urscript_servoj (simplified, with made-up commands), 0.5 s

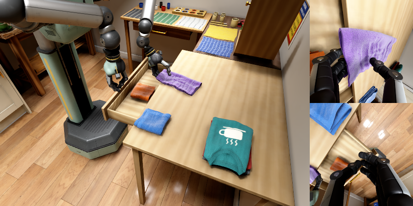R joints 124 42 -125 116 -69 17 -66, 482 -234 942, -1 0 -100, -71 -71 0, 0, tips 0 -8 144, 23 3 146, 0 6 148, -23 2 146. L joints 89 29 -111 109 -53 -45 -25, 606 87 828, 64 -7 -77, 76 -7 64, 41, tips 0 30 145, 23 -43 147, 0 -29 147, -23 -28 147. Torso joints 684. Base. Camera 905 -811 1508, -27 66 -70, 92 38 1
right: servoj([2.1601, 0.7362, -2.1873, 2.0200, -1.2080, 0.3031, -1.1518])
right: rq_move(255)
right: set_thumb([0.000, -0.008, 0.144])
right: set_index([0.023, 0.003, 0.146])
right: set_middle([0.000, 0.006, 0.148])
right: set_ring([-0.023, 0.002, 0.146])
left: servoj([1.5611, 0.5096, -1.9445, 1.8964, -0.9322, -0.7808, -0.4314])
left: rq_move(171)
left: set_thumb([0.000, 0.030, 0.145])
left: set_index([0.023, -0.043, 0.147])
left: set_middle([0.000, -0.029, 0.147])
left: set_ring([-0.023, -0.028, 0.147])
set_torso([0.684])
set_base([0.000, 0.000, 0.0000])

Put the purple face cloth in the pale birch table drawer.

right: set_thumb([0.000, -0.006, 0.144])
right: set_index([0.023, 0.002, 0.146])
right: set_middle([0.000, 0.002, 0.146])
right: set_ring([-0.023, 0.003, 0.146])
left: servoj([1.5574, 0.5134, -1.9450, 1.9183, -0.9444, -0.7966, -0.4134])
left: rq_move(214)
left: set_thumb([0.000, 0.015, 0.143])
left: set_index([0.023, -0.038, 0.147])
left: set_middle([0.000, -0.020, 0.146])
left: set_ring([-0.023, -0.016, 0.146])
set_base([0.000, 0.000, -0.0002])
